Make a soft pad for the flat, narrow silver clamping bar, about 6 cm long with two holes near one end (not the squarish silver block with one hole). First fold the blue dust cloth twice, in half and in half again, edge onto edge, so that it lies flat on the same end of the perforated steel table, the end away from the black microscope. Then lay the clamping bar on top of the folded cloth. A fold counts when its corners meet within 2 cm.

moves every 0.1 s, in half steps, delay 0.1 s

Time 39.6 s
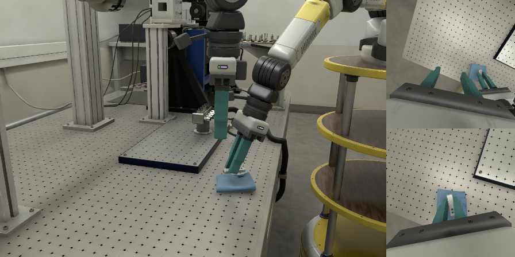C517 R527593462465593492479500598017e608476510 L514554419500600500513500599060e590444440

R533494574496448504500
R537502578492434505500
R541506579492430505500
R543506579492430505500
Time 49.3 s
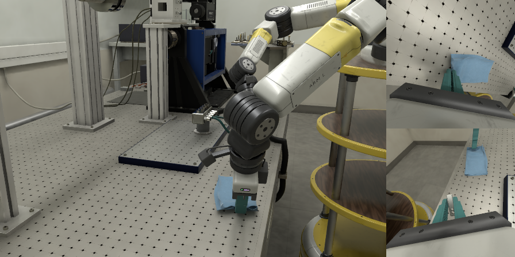C517 R556590507513572432402500481017e594499616 L528602425505591542513458590003e593493427

L502492500
L500476496492500501500
L499460492482504503500e507440488
L498462496481526509500e500448498
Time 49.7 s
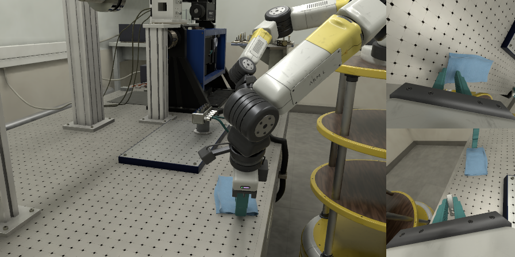C517 R556590507513572432402500481017e594499616 L528600425504592540513460591026e593489427

L498476506487552511497
L495484512489566511500
L495486512489568513500
L495488512489568513495
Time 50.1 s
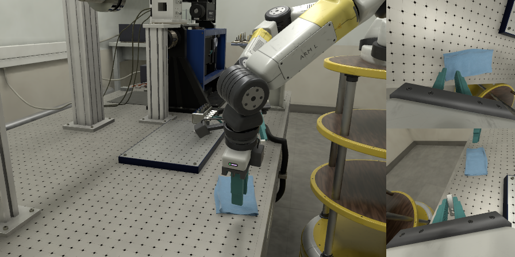C517 R556590507513572432402500481017e594499616 L527594425508596527545472585025e592480427

L493488512489568513496
L493488512489566513500
L493486512489566513500e498478504
L493486512489568513500e500478502
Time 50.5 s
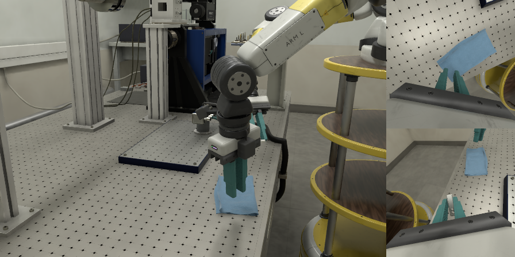C517 R556590507513572432402500481017e594499616 L525592427509598515583485553019e590474429

L491488511489568513495e500478504
L491488511489566513500e500476504
L491488511489562513500e502480502
L496490508493538510500
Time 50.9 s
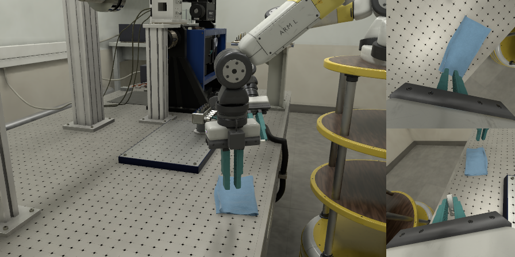C517 R556590507513572432402500481017e594499616 L523590430504600503600496505014e591468429

L500496504498514504500
hold
hold
L504524492500498502500
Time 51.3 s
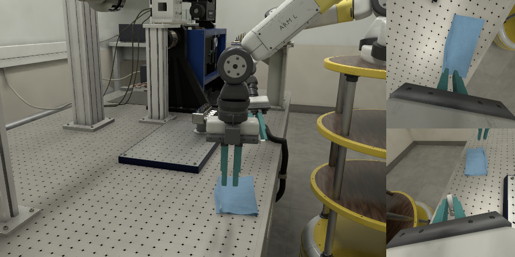C517 R556590507513572432402500481017e594499616 L522589431500600500599500487014e592466429

L507548482500498506500
L507554482502500506500
L505546488502500506500
L502538496
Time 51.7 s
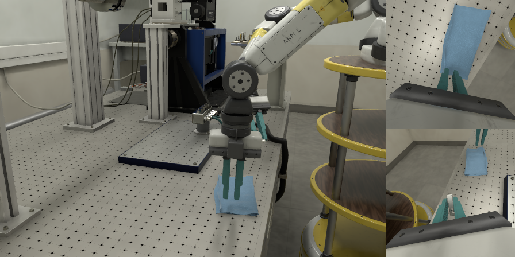C517 R556590507513572432402500481017e594499616 L523597428497600500599503488014e592472428

L498528498
L498514502
hold
hold
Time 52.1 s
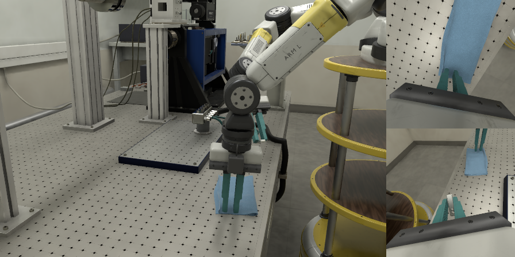C517 R556590507513572432402500481017e594499616 L522604427496600501599504488014e591477428

hold
L498500502500500500510
L494500502500500500520
L492500501
L492500503500500500530
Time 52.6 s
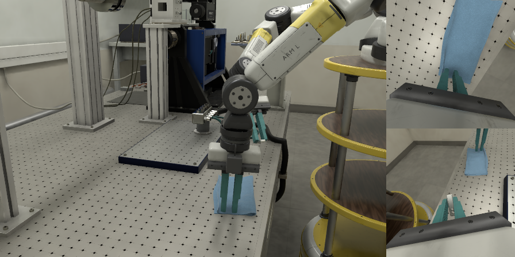C517 R556590507513572432402500481017e594499616 L521604427496600501599504488014e591477429

L490500503
L492500503
hold
hold
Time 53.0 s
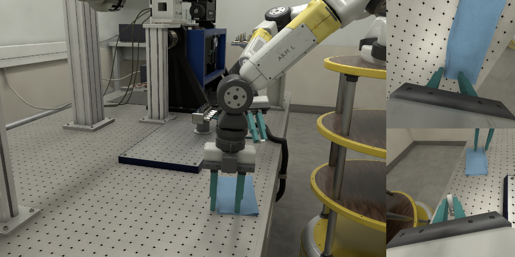C517 R556590507513572432402500481017e594499616 L519604427496600500599504488044e589479430

hold
L498478502500498502500
L498460502500492502500
L500460498500468500500e502474498
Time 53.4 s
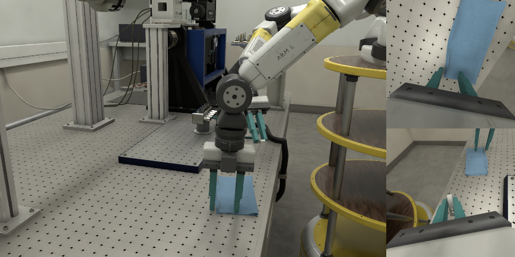C517 R556590507513572432402500481017e594499616 L519602428496600500599504489044e589478430

L506472496502444498497
L508480497502434498500
L508482497502432498500
L510484497500432498500
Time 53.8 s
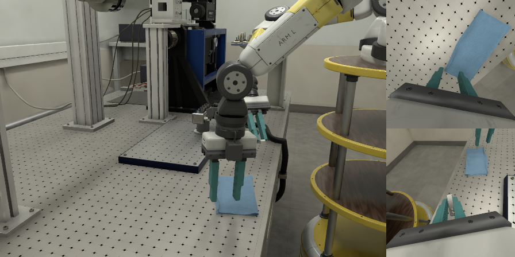C517 R556590507513572432402500481017e594499616 L519596427497600500597503524044e589471430

L510484497500432498495
L508482497502432500500
L510484495502432500500e498488506
L510484495502432498500e496490508
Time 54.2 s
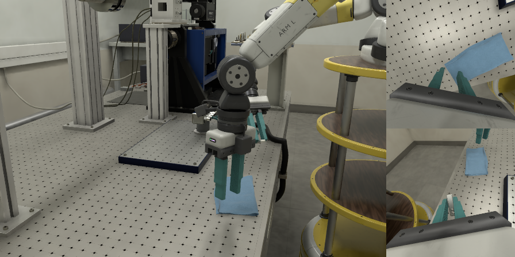C517 R556590507513572432402500481017e594499616 L521593426498600499573502569038e588466433

L510484497502432498496e491490511
L508484497500432498500e491488511
L508484497500436498500
L506490498502460498500
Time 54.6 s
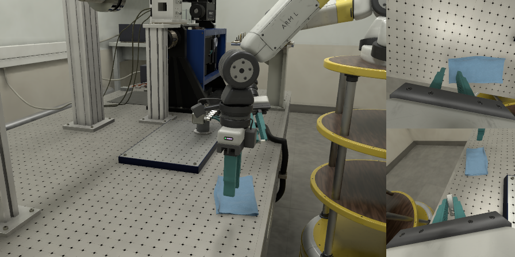C517 R556590507513572432402500481017e594499616 L522590425499600499529501596034e587462434

hold
hold
hold
L496516504502498500500
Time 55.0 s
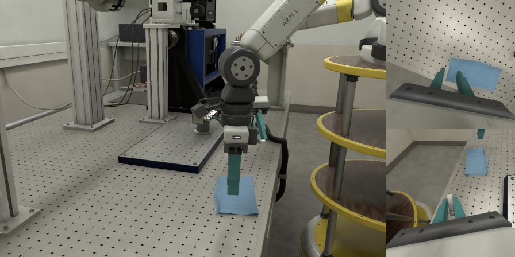C517 R556590507513572432402500481017e594499616 L523589424500600500512500599034e587461435

L488534507506496500500
L483542509508496501500
L486540507506498500500
L490536505504500500500
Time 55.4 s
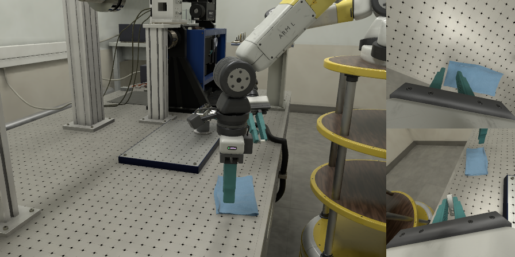C517 R556590507513572432402500481017e594499616 L520595425500600504509496599034e586469435

L494528504
L496520502
L496514502
L496512502
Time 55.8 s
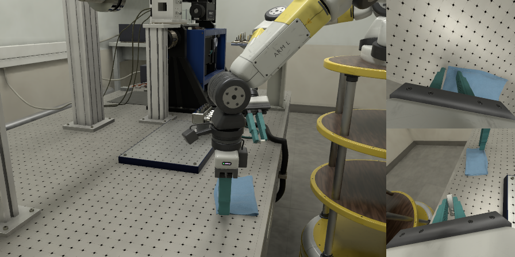C517 R556590507513572432402500481017e594499616 L518602426501600506509494599034e584477435

L500512500
L502506500
hold
hold
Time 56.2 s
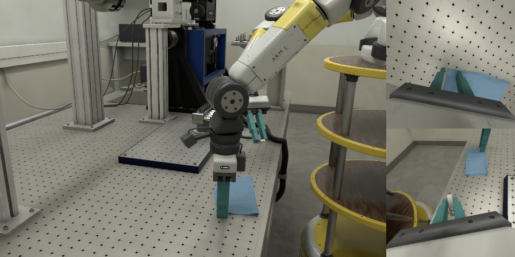C517 R556590507513572432402500481017e594499616 L517604426501600506509494599034e583479436

L502506500500500500467
hold
hold
L502504500
hold
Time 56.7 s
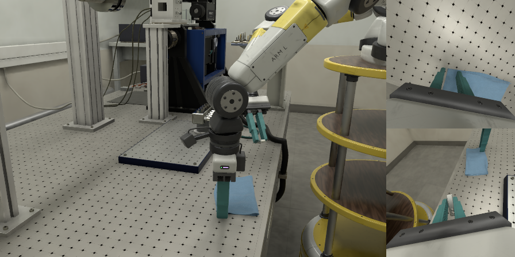C517 R556590507513572432402500481017e594499616 L517604426501600505509495599024e583479436

hold
hold
hold
L505478516494500500500
L508450533486498501500
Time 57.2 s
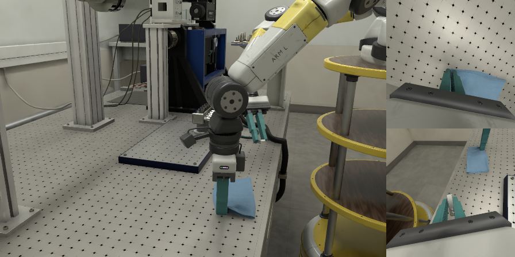C517 R556590507513572432402500481017e594499616 L517604426501600506509494599004e583479436

L507436545480500503500
L509440549476500502500
L509450555474500500500e465422580
L508458559472500502500e460434596
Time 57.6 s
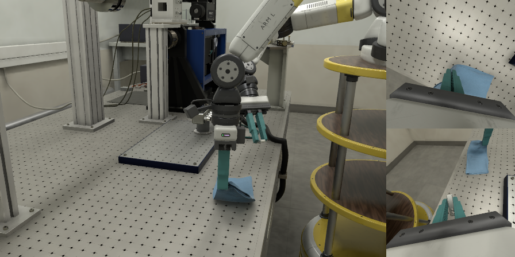C517 R556590507513572432402500481017e594499616 L518592436498599490509510599003e579460445

L508466563470500502500
L508470561472500502500
L506480536482500501500
L503492512
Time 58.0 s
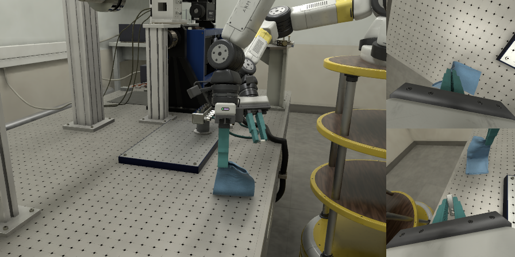C517 R556590507513572432402500481017e594499616 L520585449497596471509530595003e571446468

hold
R502498500 L502498502
hold
hold
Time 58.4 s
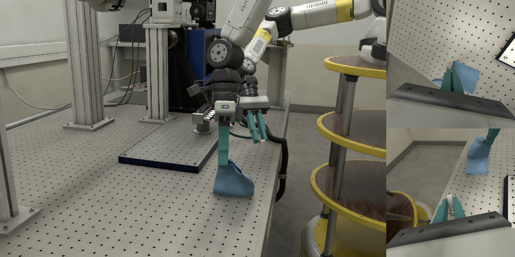C517 R556590507513572432402500481017e594499616 L520585449497595470509531595003e570446471

hold
L502498500
R504498504 L502502506496496502500
R511498515 L502510526484484501500
R514498525 L501516546472474500500
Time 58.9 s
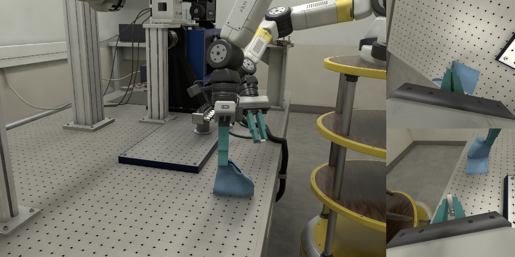C517 R557590508513572432402500481017e594499616 L520586450497594467506533594003e569446473

R516498529 L501520550468472500500
R518498529 L503522546470474500500
R518498527 L505524540476482498500
R517498523 L506526536482490499500
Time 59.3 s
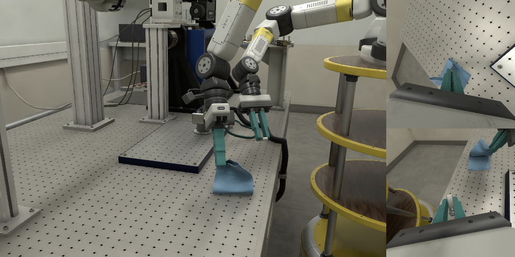C517 R560590514513572432402500481017e597497621 L520591460506585448489552585003e562455494

R509498513 L506528532484492499500
L506524528486494499500
L505514516492496499500
hold
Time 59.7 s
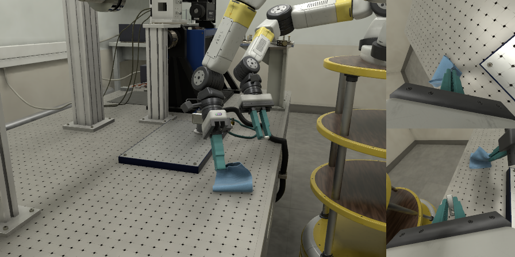C517 R561590516513572432402500481017e598497624 L521596467510579440485561578003e560466506

L502498500500500500500
hold
hold
R502498502
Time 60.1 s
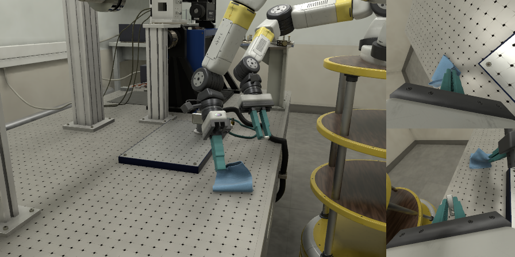C517 R561590516513572432402500481017e598497624 L521597467511579439485562577003e559467507

L500498498
hold
hold
hold
L505506508492506498500
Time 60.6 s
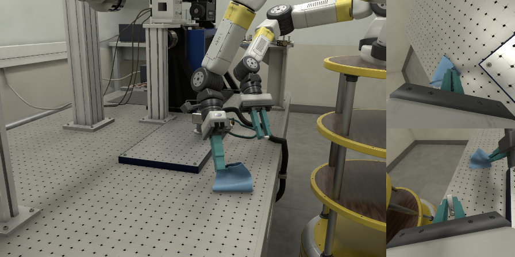C517 R561589516513572432402500481017e598497624 L521597467511579439485561577003e559467506

L507514514488512497500
L507518512490520497500
L508516504494524500500e502512526
L506510502498518500500e501508514
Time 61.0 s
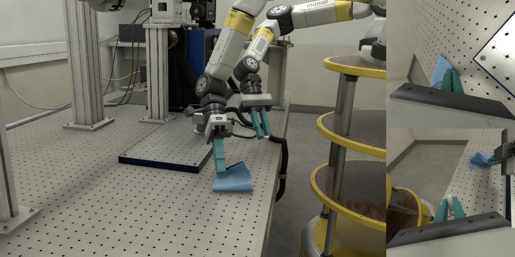C517 R561589516513572432402500481017e598497624 L521600469505575434494566575003e559471512

hold
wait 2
L502498500
L502498500500500500517
L502492502502500500500
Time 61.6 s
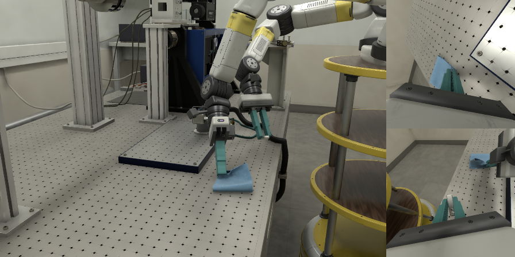C517 R561589516513572432402500481017e598497624 L522601469502574433498567574003e560471514

L502488502
L502490502502500500500
L502492504504500500509
L501482510516502501500
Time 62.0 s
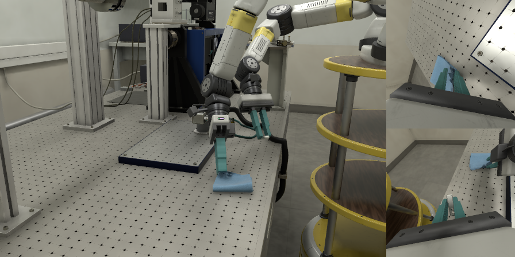C517 R561589516513572432402500481017e598497624 L522600469502575434499566575020e560469514

L503472516528506500500
L507466514538506500500
L511468509544506499500
L514470501550506497500
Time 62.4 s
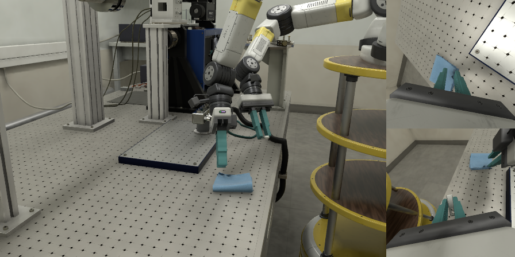C517 R561589516513572432402500481017e598497624 L522595472500586449501551586022e561456504

L516472495554506497503
L517472491556506498500
L515470491552506497500
L508480495532502500500
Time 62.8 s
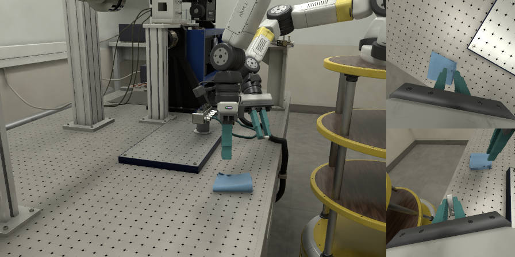C517 R561589516513572432402500481017e598497624 L525589472500599485506515599022e570445472

L502492500512500501503
L502498506
L502498498502500500500
hold
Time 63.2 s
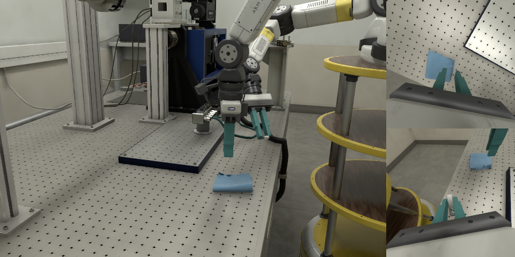C517 R561590516513572432402500481017e598497624 L526586471500600499508501600025e575446459

hold
hold
L502498502
hold
hold
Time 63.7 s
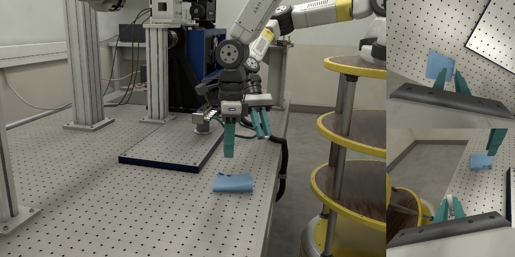C517 R561589516513572432402500481017e598497624 L526586471500600500508500600025e576446458

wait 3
L504498502
hold
hold
L500502500500500500489
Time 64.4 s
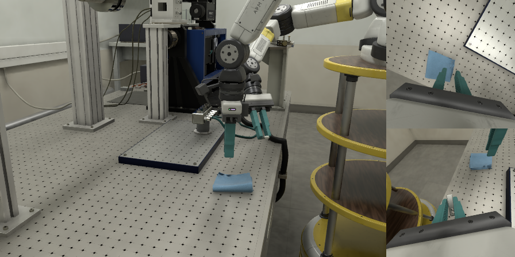C517 R561589516513572432402500481017e598497624 L526586471500600500508500600025e576446458

L494518498
L486536495500500500482
L484544493
L488542495e486550497
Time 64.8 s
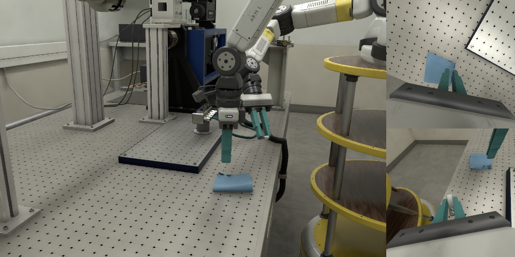C517 R561590516513572432402500481017e598497624 L524592470500600500508500600005e574450458

L492536498e488542497
L496532498e490536501
L498528498e490532503
L500524500e492526503
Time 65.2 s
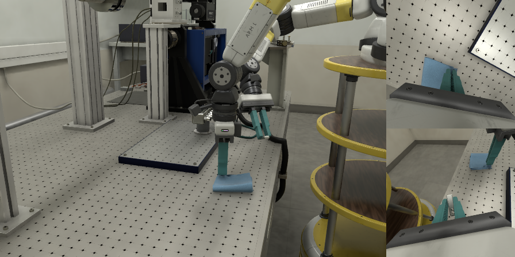C517 R561589516513572432402500481017e598497624 L522600469500600500508500600005e572459457

L502514502e494518504
Le496508504
hold
L502498500
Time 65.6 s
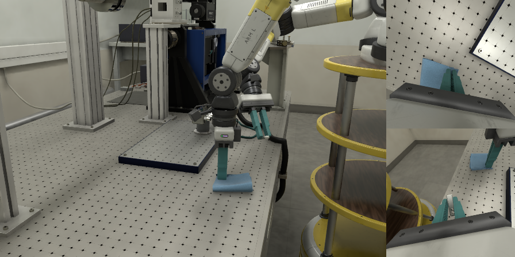C517 R561589516513572432402500481017e598497624 L522603469500600500508500600005e571462458

L502496500
L502480500
L504462500500500500516
L510450501
L516446501500500500540
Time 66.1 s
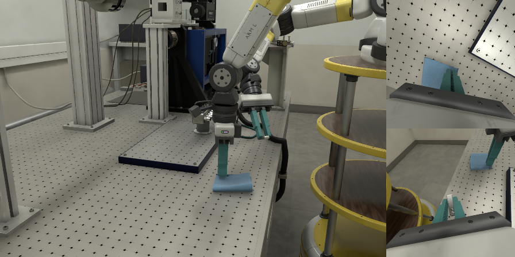C517 R561590516513572432402500481017e598497624 L522599469500600500508500600005e572458458

L522444499
L526446498
L518466499
L508488501
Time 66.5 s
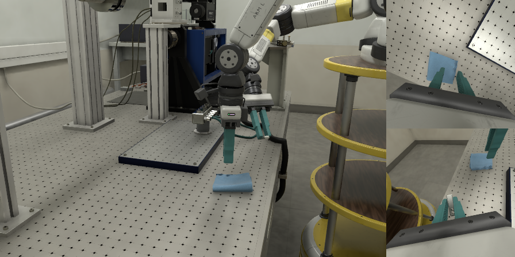C517 R561589516513572432402500481017e598497624 L526588469500600500508500600044e576447457

hold
hold
hold
hold
R477498458508514499500 L494480468500500500516e514502475
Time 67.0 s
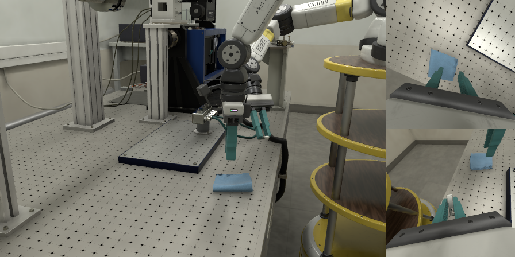C517 R561590516513572432402500481017e598497624 L527586469500600500508500600045e576446457

R451498415516528497500 L486462435500502500500e527500456
R443498394522534497500 L483456417e531500452
R440498400522536499500 L481458421500504500500e527502460
R440494402520536499500 L481458423e524504463
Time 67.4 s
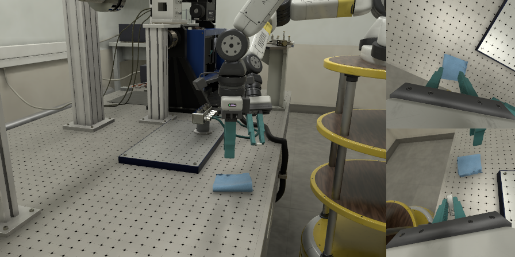C517 R551590499503580440400504501017e588487606 L524579455500600500509500600046e581445449

R442494402520536499500 L483456423498502500500e522506467
R442494402520536497500 L483456421498504500500
R442494402520536497500 L483458423
R442496402522534499500 L483458423500502502500
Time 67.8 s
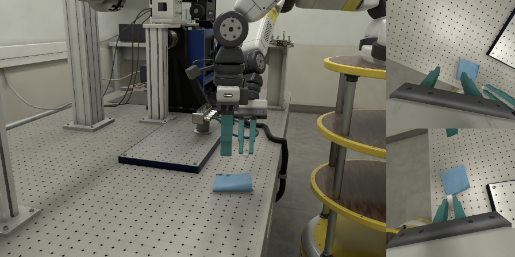C517 R538589477490588453404504527017e584474570 L519570438500600500512500599061e587445442

R448500407520532499500 L484460429500502502500
R464516434514526501500 L491474455500502500500
R480534465508516500500
R493528488504506500500
